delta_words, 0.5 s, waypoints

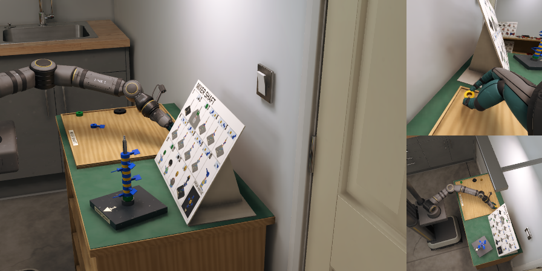R -78 703 1730, 65 74 18, 28 0 -96, 10, tips 13 22 105, 13 52 105, 6 37 59. Base. Camera 760, 0 38 93, 100 0 0

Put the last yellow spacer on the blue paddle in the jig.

R left 120 up 50 near 40 cw 10 close 10t500505499i501496499m500500499 B500500500
